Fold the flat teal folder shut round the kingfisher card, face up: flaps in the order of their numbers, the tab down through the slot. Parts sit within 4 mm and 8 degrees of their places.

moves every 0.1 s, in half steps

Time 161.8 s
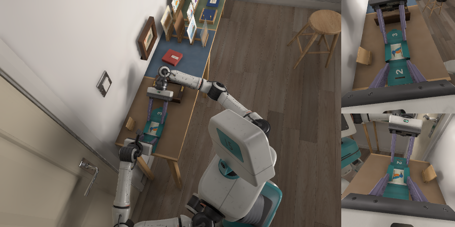C561 R452779393476558422404500529064e536768429 L445781371517578560596501471062e429753262

L494486477535500490540
L493500481536502489500
L494510483535502490500
L496510489521500493500
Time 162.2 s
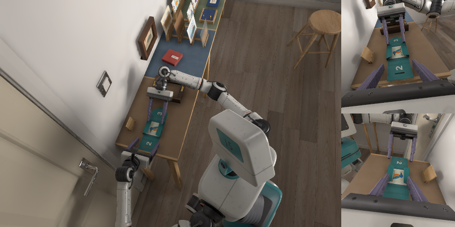C561 R452779393476558422404500529064e536768429 L444782366523559578596501471102e433763243

hold
hold
hold
hold
hold
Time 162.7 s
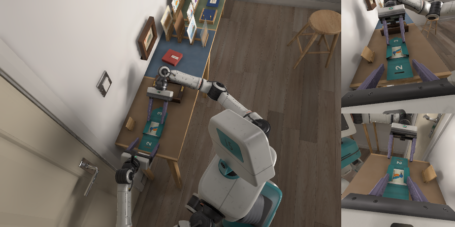C561 R452779393476558422404500529064e536768429 L444782366524558578596500471102e433764242

L500514500500500500495
L499524498500500500487
L499518498
hold
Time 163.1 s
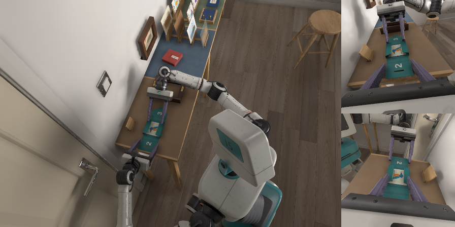C561 R452779393476559422404500529064e536768429 L444785366524557578596500471090e434765241

L500504500500500500497
hold
hold
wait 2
L500502500496500501500
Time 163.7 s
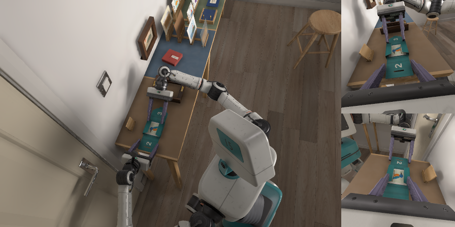C561 R452779393476558422404500529064e536768429 L444785366524557578596500471090e434765241

L501498502484500504500
L501494504471500508500
L502490506465500510500
L502490506465500510500
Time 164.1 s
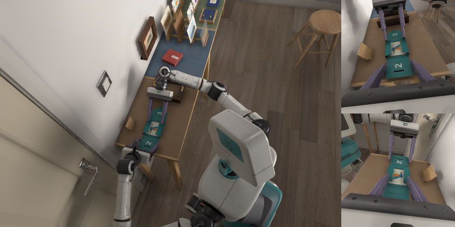C561 R452779393476559422404500529064e536768429 L444783367519574564596500471090e431759250

L502490506465500510500
L502490506465500510500
L503490508465500510500
L501490508465500510500
